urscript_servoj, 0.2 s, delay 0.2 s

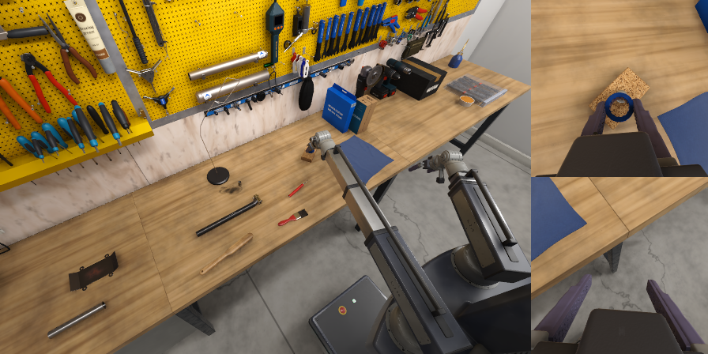R joints 40 9 9 0 -61 0, 458 -512 970, 36 -31 -88, -64 -77 1, 80. L joints -19 171 181 6 -57 12, 879 -134 981, 49 -25 -83, -15 -97 20, 37. Torso joints 690. Camera 189 589 1930, 54 -33 -78, -54 -84 -1
servoj([0.6957, 0.009, 0.009, -0.0050, -1.0721, -0.0050]) # right
rq_move(1) # right
servoj([-0.3284, 0.171, 0.181, 0.0983, -0.9914, 0.2020]) # left
rq_move(137) # left
set_torso([0.690])

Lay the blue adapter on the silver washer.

servoj([-0.3560, 0.177, 0.187, 0.0134, -0.9713, 0.0292]) # left
rq_move(255) # left
